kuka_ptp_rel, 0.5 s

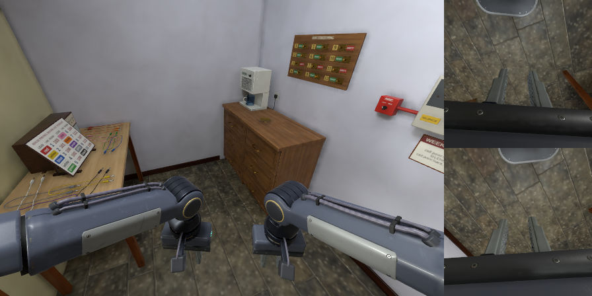R joints -54 7 -22 116 -15 69 38, 315 -105 310, 0 0 -100, 0 100 0, 29. L joints -27 6 7 116 -18 70 42, 312 104 310, 0 0 -100, 0 100 0, 29. Torso joints 587. Base. Head 4 31. Camera 63 5 804, 85 6 -52, 7 -100 0

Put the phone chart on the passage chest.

SET_base({forward 92.8, left 2.3, turn_left 5.90})
